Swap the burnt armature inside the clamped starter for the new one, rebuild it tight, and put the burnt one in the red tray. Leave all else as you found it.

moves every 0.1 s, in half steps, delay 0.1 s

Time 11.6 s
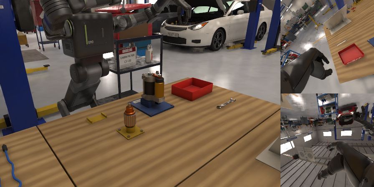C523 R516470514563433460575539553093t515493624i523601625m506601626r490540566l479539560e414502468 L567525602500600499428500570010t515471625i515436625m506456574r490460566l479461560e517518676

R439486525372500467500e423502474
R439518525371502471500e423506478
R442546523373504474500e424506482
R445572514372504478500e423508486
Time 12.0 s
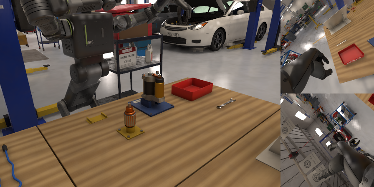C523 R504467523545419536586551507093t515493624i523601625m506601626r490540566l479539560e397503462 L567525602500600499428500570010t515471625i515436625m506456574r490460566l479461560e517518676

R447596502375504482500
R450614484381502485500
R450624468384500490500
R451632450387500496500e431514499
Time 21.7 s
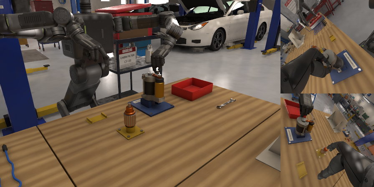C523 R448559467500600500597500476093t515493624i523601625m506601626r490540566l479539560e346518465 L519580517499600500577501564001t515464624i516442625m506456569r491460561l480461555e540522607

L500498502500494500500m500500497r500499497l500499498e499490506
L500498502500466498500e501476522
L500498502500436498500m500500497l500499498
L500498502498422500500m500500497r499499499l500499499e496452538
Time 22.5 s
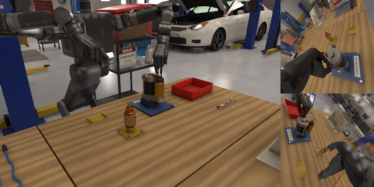C523 R447559467500600500597500476093t515493624i523601625m506601626r490540566l479539560e346517466 L519580517500600499527501596001t515464624i516442625m507456563r490459557l479459552e539508613

L500498502
hold
L500498502500482498500
L500498502500460498500
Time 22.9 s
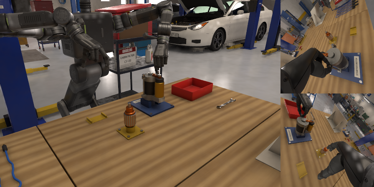C523 R448559467500600500597500476093t515493624i523601625m506601626r490540566l479539560e346517466 L519580517500600499525501597001t515464624i516441625m507455563r490458556l478458551e538507613

L500498502500448500500e489466494
L500498502502444500500e500502498
L500498502502434500500e511534496
L500498502500422500500e513546484
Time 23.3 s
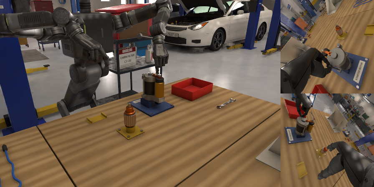C523 R447559467500600500597500476093t515493624i523601625m506601626r490540566l479539560e346517465 L519580517500600501488499599001t514464624i516441625m507455563r490458556l478458551e537502612

L502498502498412500500
L500498502498402500500
L500498502500392500500
L500498502500388500500e473492401
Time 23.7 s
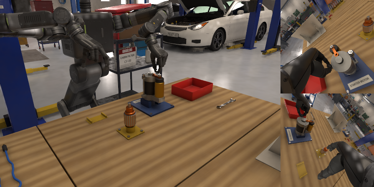C523 R447559467500600500597500476093t515493624i523601625m506601626r490540566l479539560e346517466 L519580517500600500430500571001t515464624i516441625m507455563r490458556l478458551e538508605

L500498502500388500500
L500498502500388498500e459494400
L502498502502390500500e458498410
L501498504502390500500e458500422
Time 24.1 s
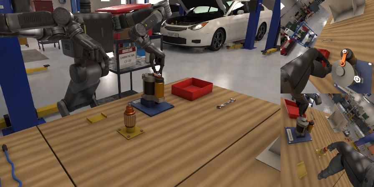C523 R447559467500600500597500476093t515493624i523601625m506601626r490540566l479539560e346517465 L519580517501600499400501499001t515464624i516441625m507455563r490458556l478458551e531507585

L499498504502388500500e458504431
L499498504500388500500e463512439
L499498504500402500500t501491497i501509497r500499500e467502454
L499498504500440500500t500498499i500502499r500499500
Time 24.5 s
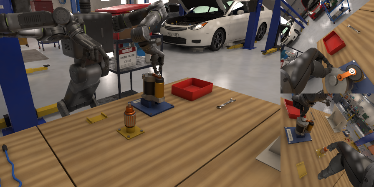C523 R448559467500600500597500476093t515493624i523601625m506601626r490540566l479539560e346517465 L519580517501600500431501427001t515464624i516442625m507455563r490458556l478458551e523508570

Lt500501500i500499500r500501500
Lt500501500i500499500r500501500
L499496504500514502500t500502500i500498500
L500498502500556502500t500502500i500498500e505478517
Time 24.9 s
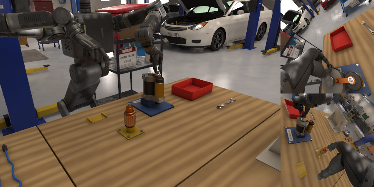C523 R447559467500600500597500476093t515493624i523601625m506601626r490540566l479539560e346517465 L519580517500600501444501417004t515467624i516440625m507455563r490458556l478458551e520508567

L502498502498594500500t500504500i499496500
L501498504498612500500t500503500
L499496504500616500500m500500502r500500501l500501501e528466563
L500498502500616500500t500501500i500499500r500502503
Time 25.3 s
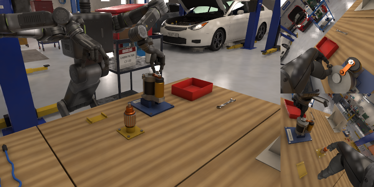C523 R447559467500600500597500476093t515493624i523601625m506601626r490540566l479539560e346517465 L519580517500600500409500459009t515470624i515436625m507455563r490458556l478458551e523503574

L500498502500614500500m500501507r500501506l500501504e536484583
L499500504500614500500m500503506r500501504l500501503
L500498502500614500500m499501507r500500503l501501506e537502601
L501498504500614502500m499500505r500500502
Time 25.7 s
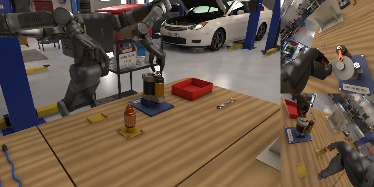C523 R447559467500600500597500476093t515493624i523601625m506601626r490540566l479539560e346517465 L519580517501600501414500551009t515471624i515435625m507457569r490460561l478460554e531499591

L501498504498610502500r500500502l501501504e522508591
L502498502498590502500m500500502r500500502l500500502e507494558
L502498500498570502500r500500502
L502498500500562502500m500500501r500500502l500500501
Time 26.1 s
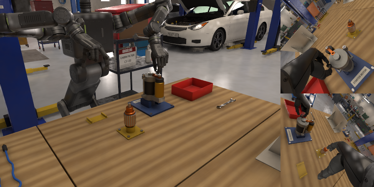C523 R448559467500600500597500476093t515493624i523601625m506601626r490540566l479539560e346517466 L519580518500600500469500595010t515471624i515435625m506457573r490460564l479461559e535499608

L502496500500560500500
L502498500498558500500e515538521
L502498500498558500500e523570520
L504500503500556500500e523584518
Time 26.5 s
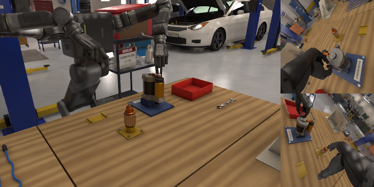C523 R447559467500600500597500476093t515493624i523601625m506601626r490540566l479539560e346517466 L519580517500600500511500599010t515471624i515435625m506457574r490460565l479461560e537502612

L502498502500564500500e519592505
L499500504500576500500e512596486
L500500502500586500500e505590466
L500498502498598500500
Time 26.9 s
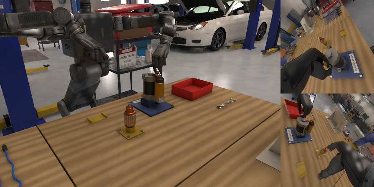C523 R448559467500600500597500476093t515493624i523601625m506601626r490540566l479539560e346517466 L519580517500600500557500582010t515471624i515435625m506457574r490460566l479461560e541521613

L500498502498608500500t501499500i500502500
L498496500500616500500t500495500i500505500
L498498500500614500500e469502390
L498496500500578500500t500496500i500505500
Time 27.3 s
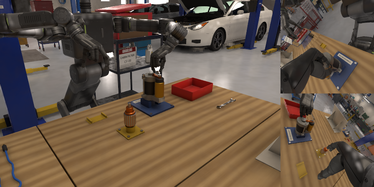C523 R448559467500600500597500476093t515493624i523601625m506601626r490540566l479539560e346517465 L519580517499600500596501528007t515469624i515437626m506457574r490460566l479461560e539531597

L500496502500534498500t500501500i500505500
Li500505500
L501498506500498498500t500498499i500502499
L501500504500462498500t501492498i501507497m500500499r500500499l500500499
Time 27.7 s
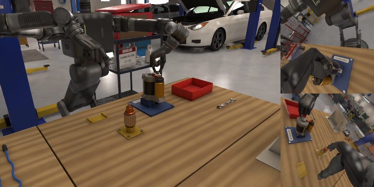C523 R447559467500600500597500476093t515493624i523601625m506601626r490540566l479539560e346517466 L519580517499600500600501493004t515468624i516442626m506457574r490460566l479461560e535531587

L502500502500418498500t501487496i502512495m500500497r500500497l500500497e526496579
L502498502500392498500t502485496i503514495l501500497
L501496504500384500500m500500497r500500497
L501496504498392500500t502487496i502514495m500500497r500500497l501499497e513474587
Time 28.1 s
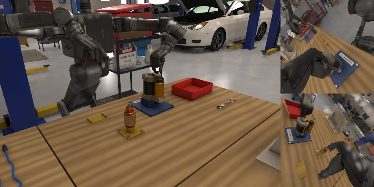C523 R448559467500600500597500476093t515493624i523601625m506601626r490540566l479539560e346517465 L519580517500600501587499549001t514465624i517443625m506457572r490460563l479461557e539530600

L500498502498404500500t503488496m500500497e505452570
L500498502498412500500m500500497r500500497l500500498
L499498504498418500500m500500497r500500497l500500498
L499498504498424500500
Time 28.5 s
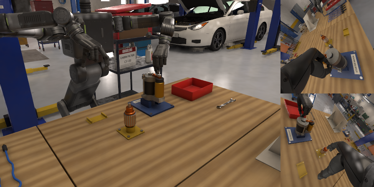C523 R447559467500600500597500476093t515493624i523601625m506601626r490540566l479539560e346517466 L519580517500600500537500593001t514465624i516442625m506456568r491460559l479460554e541522614

L499498504500426500500m500500497r499499498l500499498e499482506
L499498504500426500500
L499498504500422500500m500500497
L499498504498418498500m500499498r500499499l500499499
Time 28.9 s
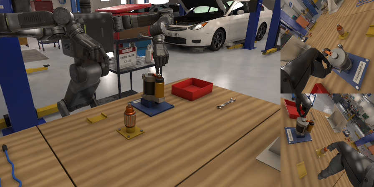C523 R448559467500600500597500476093t515493624i523601625m506601626r490540566l479539560e346516466 L519580517500600500483500599001t515465624i516442626m506456565r490459557l479459552e541518615

L500498502500406498500
L498498502500392500500e489490417
L498498502500386498500r500498499
L500498502500382498500
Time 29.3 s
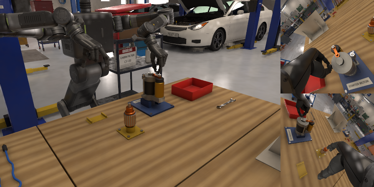C523 R448559467500600500597500476093t515493624i523601625m506601626r490540566l479539560e346517465 L519580517499600499423500564001t515465624i516442626m506455563r490459556l478458551e539517604

L500498502502384498500e468502394
Re500500500 L497498504502384498500e455480398
L497498504502384498500e444452404
L497498504502384498500e442454416
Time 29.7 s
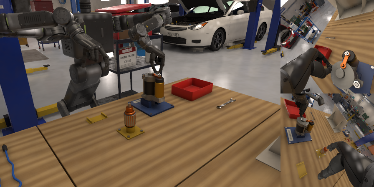C523 R448559467500600500597500476093t515493624i523601625m506601626r490540566l479539560e346517465 L519580517500600500401500486001t515465624i516442625m506455563r490457556l478458551e532516583

L497496504502384500500e448474429
L500496502500392500500t502491497i502510496e456484444
L500496502500430500500t500497499i500504499
Lt500501500i500499500
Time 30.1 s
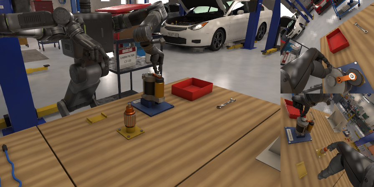C523 R448559467500600500597500476093t515493624i523601625m506601626r490540566l479539560e346517465 L519580517500600500440500420002t515465624i516442625m506455563r490457556l478458551e522509569

L499498504500496500500i500499500
Lt500502500i500499500
L500498502500500500500t500502500i499498500
Lt500504500i499496500
Lt500502500
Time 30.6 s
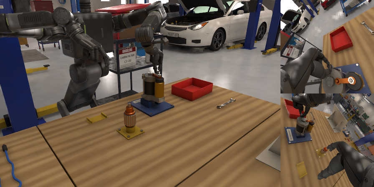C523 R447559467500600500597500476093t515493624i523601625m506601626r490540566l479539560e346517465 L519580517500600500445501417005t515468624i516440626m506455563r490457556l478458551e521509568

Li499497500m500500502r500501502l500501501
L499498504500508500500t500501500m500501505r500503503l500502504
L499498504500546500500m500501504r500502506l500501503e504478515
L500498502500588500500i500500499m500501507r500501504l501501505
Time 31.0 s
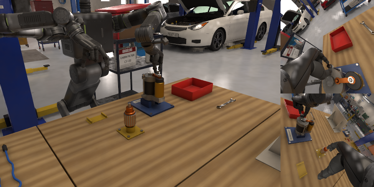C523 R447559467500600500597500476093t515493624i523601625m506601626r490540566l479539560e346517465 L519580517500600501443501418009t515470624i515436626m506456565r490458557l478460553e521509568

L499498504500610500500
L499498504500616500500m500500505r500500502l501501504e529468561
L501496504500616500500r500500502l500500502
L502496502500614502500m500500502r500500502l500500502e536482583
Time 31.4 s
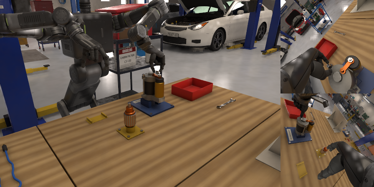C523 R447559467500600500597500476093t515493624i523601625m506601626r490540566l479539560e346517465 L519580517501600501403501476010t515471624i515435625m506457572r490459562l479461558e525502577

L500498502500614502500r500500502
L500498502498614500500r500500502e537502601
L499500504498614500500r500500502
L501498504500612500500e525510597
